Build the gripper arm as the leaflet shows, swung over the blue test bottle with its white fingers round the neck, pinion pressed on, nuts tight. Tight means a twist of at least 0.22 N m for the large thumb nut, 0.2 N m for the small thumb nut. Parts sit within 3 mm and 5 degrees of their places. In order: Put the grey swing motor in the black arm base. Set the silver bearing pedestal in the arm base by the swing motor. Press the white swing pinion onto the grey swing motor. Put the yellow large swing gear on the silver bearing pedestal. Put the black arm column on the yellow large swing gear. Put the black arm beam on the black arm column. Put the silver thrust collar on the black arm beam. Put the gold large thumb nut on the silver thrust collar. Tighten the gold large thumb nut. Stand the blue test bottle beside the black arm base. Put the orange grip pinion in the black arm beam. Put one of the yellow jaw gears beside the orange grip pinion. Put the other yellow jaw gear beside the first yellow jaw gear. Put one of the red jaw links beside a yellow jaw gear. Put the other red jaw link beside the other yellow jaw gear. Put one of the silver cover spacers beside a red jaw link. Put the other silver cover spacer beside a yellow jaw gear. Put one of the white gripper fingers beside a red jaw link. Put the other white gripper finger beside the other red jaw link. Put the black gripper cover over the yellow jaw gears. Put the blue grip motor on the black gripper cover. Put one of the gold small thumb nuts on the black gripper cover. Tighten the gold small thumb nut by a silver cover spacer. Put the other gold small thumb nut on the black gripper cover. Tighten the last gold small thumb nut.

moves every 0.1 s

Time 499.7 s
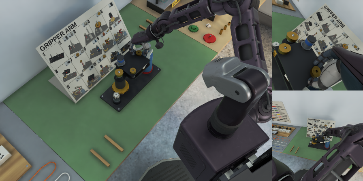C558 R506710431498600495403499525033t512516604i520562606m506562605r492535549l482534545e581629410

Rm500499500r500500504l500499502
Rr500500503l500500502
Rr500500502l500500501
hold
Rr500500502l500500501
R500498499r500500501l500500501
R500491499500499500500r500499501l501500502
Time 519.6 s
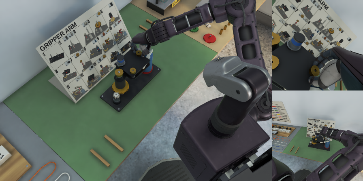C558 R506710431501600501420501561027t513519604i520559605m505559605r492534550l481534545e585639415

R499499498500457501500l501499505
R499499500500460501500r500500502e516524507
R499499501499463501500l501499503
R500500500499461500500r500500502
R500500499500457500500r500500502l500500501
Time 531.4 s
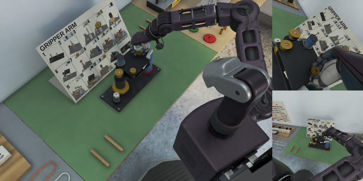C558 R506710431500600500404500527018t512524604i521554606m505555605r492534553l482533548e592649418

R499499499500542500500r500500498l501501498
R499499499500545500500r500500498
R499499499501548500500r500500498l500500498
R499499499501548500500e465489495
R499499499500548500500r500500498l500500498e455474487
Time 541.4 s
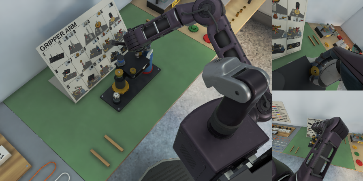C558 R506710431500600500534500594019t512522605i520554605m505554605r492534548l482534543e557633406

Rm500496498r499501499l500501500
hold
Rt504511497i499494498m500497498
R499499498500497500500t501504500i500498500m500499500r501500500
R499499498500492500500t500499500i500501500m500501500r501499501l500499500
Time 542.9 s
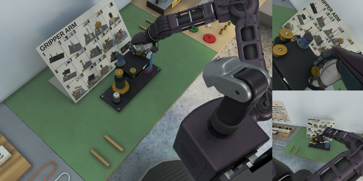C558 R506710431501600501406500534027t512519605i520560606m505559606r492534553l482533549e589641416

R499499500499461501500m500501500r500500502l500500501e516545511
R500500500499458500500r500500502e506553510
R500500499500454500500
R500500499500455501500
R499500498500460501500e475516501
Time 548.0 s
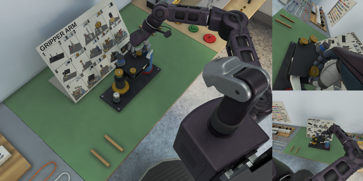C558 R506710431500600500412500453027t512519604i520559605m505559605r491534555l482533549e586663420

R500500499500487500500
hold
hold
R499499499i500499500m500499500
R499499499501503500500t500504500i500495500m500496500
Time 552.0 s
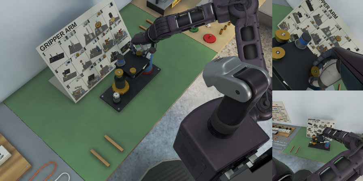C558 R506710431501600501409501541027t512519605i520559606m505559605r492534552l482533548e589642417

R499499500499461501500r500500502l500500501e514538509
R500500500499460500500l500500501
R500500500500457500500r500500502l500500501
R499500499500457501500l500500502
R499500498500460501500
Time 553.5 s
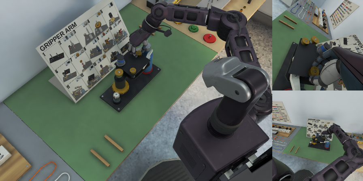C558 R506710431500600500409500458021t512522605i521555606m505555606r492534556l482533550e587661420

R500499499500537500500t502512497i499493498m500496498r500500498l501500498
R500499498500540500500t503516496i498492498m500494497e513468495
R500499498500539500500t503514496i498492498r500500497l501500498
R500499498500538500500l500500498
R499499498500538500500r500500498l500500498e495483496
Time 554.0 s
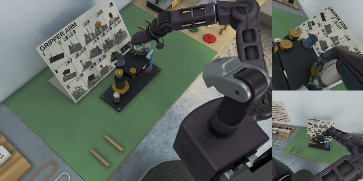C558 R506710432500600501403500526018t511524604i520555606m506554605r492534553l483533548e591646418

R499499498500538500500r500500498l500500498e492498500
R499499498500542500500
R499499498500546500500t505513497i499491498r500500498l500500498
R498499498500548500500e467492495
R498499499500549499500r500500498l500501498e459487491
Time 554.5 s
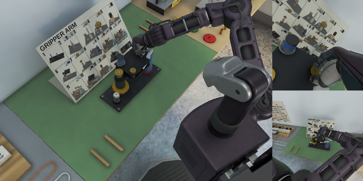C558 R506710431500600500450500586018t511523604i520554606m506554605r492534550l482533545e582644417

R498499498500549499500e451477483
R499499498501549499500e449474477
R499499498501544499500t506515496i498493498r499501499l500501499e454482478
R499499499500537499500e464491482
R500499499500523499500
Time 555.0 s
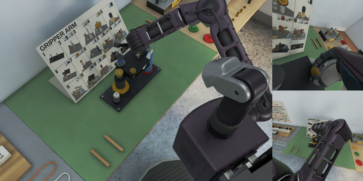C558 R506710431500600500527500596018t511523604i520553606m506555605r492535548l482534543e560634408

hold
Rm499494498r500501499
hold
Rt505512497i499495498m499495498
R500499498500497500500t502504499i500498499m500498499
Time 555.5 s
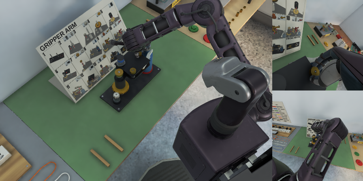C558 R506710431500600500534500594018t511523604i520553606m505555605r491535547l482535543e558635407

R500499499500492500500t500499500i500501500m501501500r500499501
R500499499500483500500t500497500i500503500m501503500
R500499499500474500500t500496500i500504500m501504500
R500499499500462500500i500503500
R500499498500452500500m500501500e543506516
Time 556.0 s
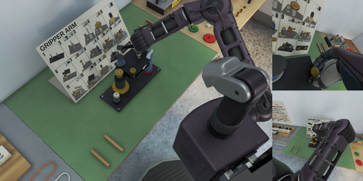C558 R506710432501600500496500600026t511519604i520558605m506559605r492534548l482535543e566633410

R500499498499447500500t501500500i500502500r500500502l500500502e551518520
R501500499500447501500t501501500r500501504l500499503
R501500500500450501500t501501500r500499505l500499505
R500500498500454500500t501501500m500501500r500500502
R499500498499457500500r500500502l500499503
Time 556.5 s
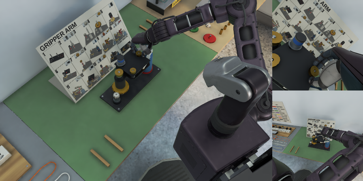C558 R506710431501600501418501557027t512519604i520559605m506559605r492534553l482534548e587640416

R499499500500460501500r500500502l501499502e515519506
R498499501500462502500l500500501e514538510
R500500500500459501500l500500501e508552511
R501500500500455500500r500500501l500500501
R500500499500455500500
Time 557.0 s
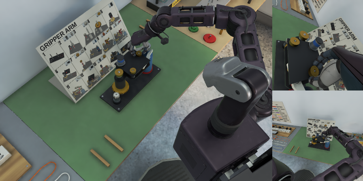C558 R506710432500600501401500483027t512519604i520559605m506560605r492534555l482533550e592658420

R499500498500459500500
R499500498500470501500e479509500
R500500498500486501500
R500499498
hold
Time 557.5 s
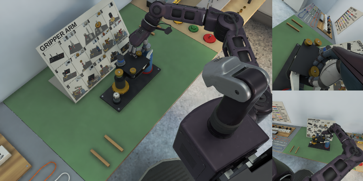C558 R506710431499600500418499443027t512519604i520559605m506560605r492534555l482533550e584663420

hold
R499501499
hold
R500501499
hold
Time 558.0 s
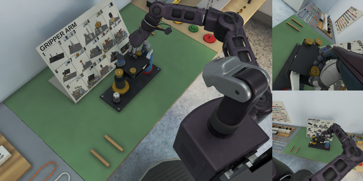C558 R506710431499600500417499444027t512519604i520559605m506560605r492534555l482533550e584664420

hold
hold
R499499499500502499500t500505500i500494500m499496500
R499499499500506499500
R500499499500512500500t500505500i499494500m500496500
R500499499500519500500t501500500i499499500m500496501
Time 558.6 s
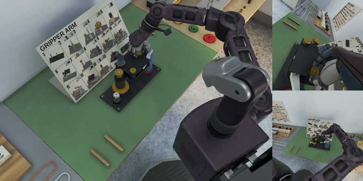C558 R506710431500600500412500452021t512522605i521556606m505556605r492534555l482533550e586663420

R500500499501528500500m500498501e519485499
R500500499501536500500t502506499i499495499m500498499l500500499
R500499498500539500500t501512497i499492498m500498498r500500498l501500498
R500499498500539500500t501515496i499490497m500495497
R500499499500539500500t503514496r500500498l501500498
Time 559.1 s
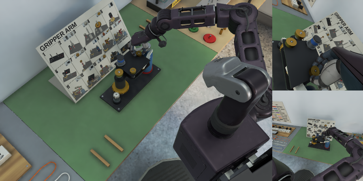C558 R506711431501600501401500512018t510524604i520555606m505555605r492534554l482533549e592652419

R499499498500539500500t505514497m500493498r500500498l501500498e495485497
R499499499500540501500t507509498i498493498m500496499r500500498
R499499499500544501500t509510498m500495499r500500498l500500498
R499499499500547500500t510512497i498493498m499495498r500500498l500500498
R499499499500549499500t511513497i498491498m499494498r500500498e465489495
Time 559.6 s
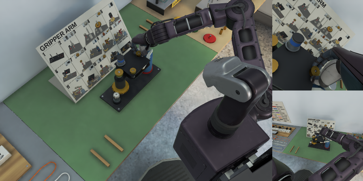C558 R506710431500600500436500577018t509523604i521554606m506555605r492534551l483533546e586647418

R499499499500550499500t509512497i498492498m499495498r500500498l500500498e456480489
R498499498500549500500t509514496r500500498e450472481
R498499498501548500500t510515496i498491497r500501498l500501499e447469474
R499499499501543499500t512515496l500501499e455480477
R500499499500535499500m500494498e465490481
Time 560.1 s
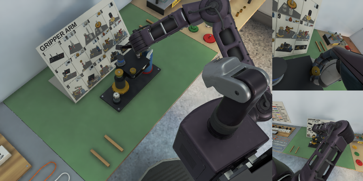C558 R505710431500600500517500599018t513523605i521553605m505556605r492534548l482534544e562635409

R501499499500521499500t506515496r499501499l500501499
hold
R502499498500501500500t500512496m500492497
hold
Rt499509498i498495499m500494498r500501500
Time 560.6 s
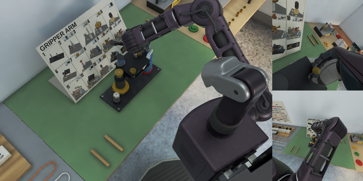C558 R505710431500600500535500594016t517525604i521552605m505555605r491535547l482535543e557634406

R502499498500496500500t500503499i499498499m500498499r500501500
R502499498500491500500t500499500i500501500m500501500r500499500
R502499499500482500500t501497500i500503500m500503500r500499500
R501499499499472500500t500497500i500504500m500505500e520493505
R500500498499459500500m500503500e533499512
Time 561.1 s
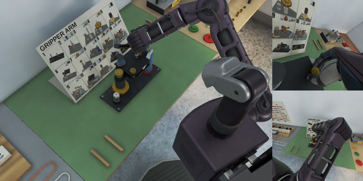C558 R506710432500600500511500599023t518521605i520555605m505558605r491535547l482535543e562632407

R500500498500450500500t499499500m500501500e547515522
R500500499500446500500t498499500i500502500r500500502l500500501
R500499500500446501500t497499500i500502500r500498503l500499504
R499499498500449501500t496499500r500499505e540518511
R500499497500451500500t497500500
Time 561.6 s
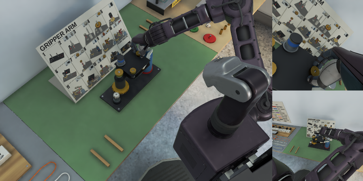C558 R506711431501600500427501569027t515520605i520558605m505560605r491533551l482534546e584639415

R500499499500454501500r500501503l500500502
R499498500500458502500t499500500r500500502e517522507
R498498500501460502500r500500502e514539510
R500499500500460501500r500500502l500500501
R501500500500458501500
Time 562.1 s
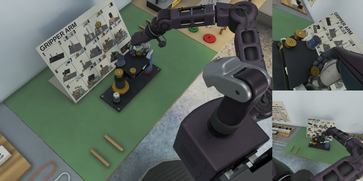C558 R506710431501600500400501498027t513519605i520559605m505560605r492534554l481534548e592653419

R500500499500457501500l501500501
R499500498500460501500
R499499498500471501500
R499499498500485500500l500500501
hold
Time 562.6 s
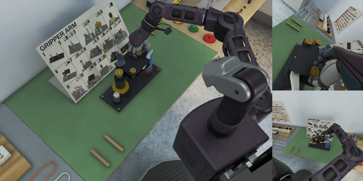C558 R505710431499600499418499443027t513519605i520559605m505560605r492534555l482534549e584664420

Rl500499501
hold
R500500499501502500500t500505500i499495500m500495500
R500500499501504500500
R500499499500509500500t500505500i500495500m500495500
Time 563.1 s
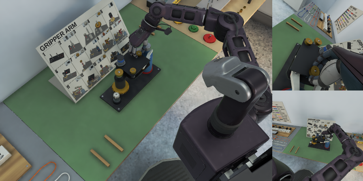C558 R506710431499600500416500445021t513522605i520556606m505556605r492534555l482533550e584663420

R499499499500515500500t500500499i500499500e511492500
R499499499500524500500t500506499i500497499m500498499
R500499499500533500500t501512497i499495498m500496498r500500498l500500498
R500499499500538500500t502516496i499493498m500495498l501500498e516475497
R499499498500538500500t503514496m500495498r500500497e506463494
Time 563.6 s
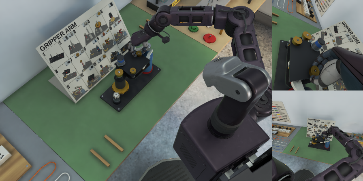C558 R506710432500600500400500491018t510524604i521555605m505555605r492534554l482533549e592656420

R499499498500537500500t505511497m500496498l501501498
R499499497500537500500t507512497i498493498m500496498r500500498e497479495
R499499497500538500500t509512497i498492498r500500498l500500498e498500500
R499499498500540500500t511512497i498493498r500500498l500500498e492507502
R499499498500544500500t513512497m500495498r500500498
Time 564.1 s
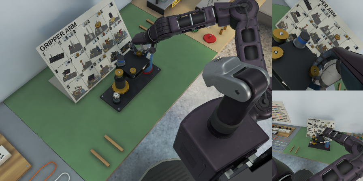C558 R506711432500600500417500556015t506526603i520555605m505553604r492534551l482533546e590647418

R498499497500547499500
R498499497500549499500t512512496i498492497m500497499r500501498l500501498e462489494
R497499497500549499500e453474486
R497499497501549499500e445466477
R498499499501547499500e449474476
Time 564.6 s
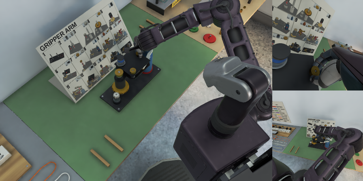C558 R506711431500600499489501599018t512523604i520554605m505555605r492535548l482534544e570638413

R500499499501542499500t508514496i498494498m499494498r500501499l500501499e458485478
R502499499500531499500t502511497i499496499e471494485
R503499498500516499500t498509498i499496499m499492497
Rr500501499
R502499498500501499500t497510497
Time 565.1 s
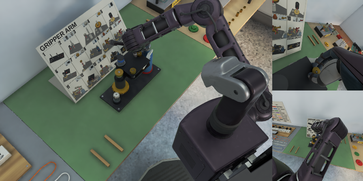C558 R505710432500600500534500594016t518525604i520552604m504555605r492536547l482535543e557634406

hold
hold
R502499498500497499500t498506499i500498500m500496499
R502499498500492499500t500501500i500499500m500499500
R502500498500482500500t500498500i500502500m500502500
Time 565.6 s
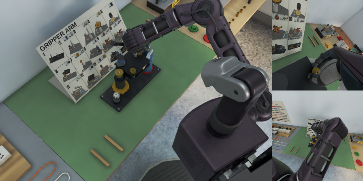C558 R505710432500600500530499596017t518524604i520553605m504556605r492536547l482535543e558634407

R502500498500473500500t500497500i500503500m500503500
R502500499500462500500
R501500499499453499500m500501500e543508517
R500500498499450499500e549519520
R500499499500449500500
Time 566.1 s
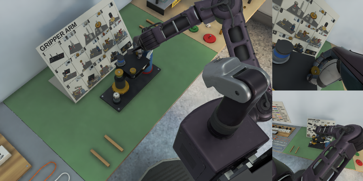C558 R506710431501600500460501592023t519521604i520556605m504558605r492536547l482535543e576637413

R500499499500450501500
R500499498500450501500e533516508
R500499499500454501500
R499499500501458501500
R499499500501461501500e512528507
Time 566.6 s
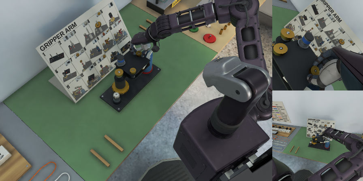C558 R506710431501600500405501531023t518521604i520557605m504558605r492536547l482535543e590644417

R499499499500461501500
R500500500499460500500
R500500499500456500500
R500500499500452501500
R500500498500454501500e468517500
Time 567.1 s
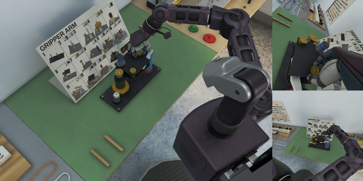C558 R506710432500600500411500454023t518521604i520557605m504558605r492536547l482535543e586662420

R499500498500461500500i499498499
R499499498501474500500e474500497
R500499499501489500500
hold
R500499499500500500500t499501500
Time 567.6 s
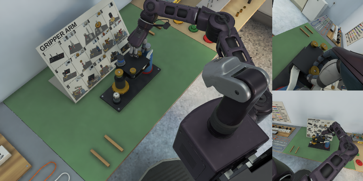C558 R506710431499600500435499424023t518521604i519556604m504558605r492536547l482535543e576663419

Rt500501500i500498500
Rt495501500i501502500m501498500r500498504l500498503
R500500499500502500500t495504500i501503501m501496500r500498509l501497508
R500500499500504500500t495499500m501496500
R500500499500510499500t498499500m500496500
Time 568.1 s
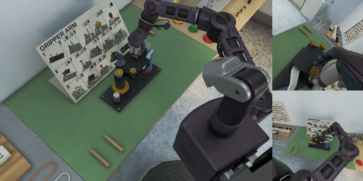C558 R506710431499600500432499427023t513521605i520559605m505556605r492534555l482532550e577663419

R499499499501517499500t499503500i500499500m500499500r500500501
R500499499501526500500t500509498i499496499m500497498r500500498l500501499
R501499499500535500500t500507499i499497500m500498499l500500498e529486501
R500499498500541500500t501507499i500498500m500497499r500500497
R499499498500545500500t503507498i500497499m500496498l501500498
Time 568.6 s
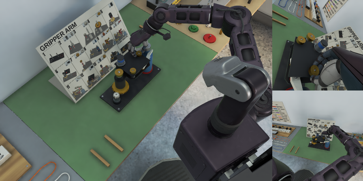C558 R506711432501600501403501477019t510524604i520558605m505555605r492534553l482532549e589657420

R499499497500543501500t504508498i500496499r500500498l501500498e510462493
R499499497500539501500t505510498i499496499m500496499r500500498
R499499496500536500500t506511497i499496499m500496499r500500498l500500498e492466491
R499499496500536500500t507512497i499496499r500500498l500500498e494487496
R499499497500537500500t510511497r500500498e493500500
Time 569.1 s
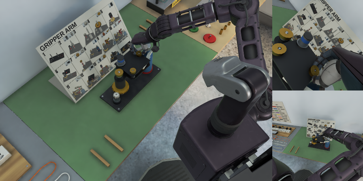C558 R506711432500600500411500546016t507526603i520556605m506554604r492534550l483533546e589642416

R498499498501541500500t512511497m499495498r500500498l500501498
R497499497501545499500i499495498
R496498496501548500500
R496499497501549500500t511510497m500498500r499501499l500501499e460490491
R496499497501546499500i499495499m500499500e456485486
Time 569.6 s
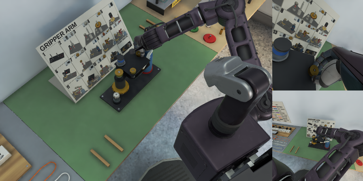C558 R507711432500600500475500597016t508525604i520556604m505552604r492534548l482534544e577640415

R496498497501540499500t512511497e457482482
R496498498501529499500r500501499l500501499e468488485
R497498500501515499500e483495492
Rm500495498r500501499
hold
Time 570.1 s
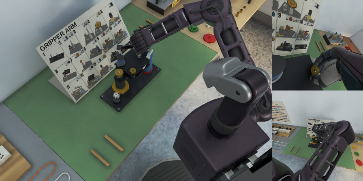C558 R506710431500600500509500600018t511524604i520556605m505554605r492536547l482535543e564635410

hold
R497499500500497500500t505507498i499497499m500497499
R498499500500492500500t500501500i500499500m500499500
R498499500500484500500t500498500i500502500m500502500
R498499500501475500500t500498500i500503500m500503500
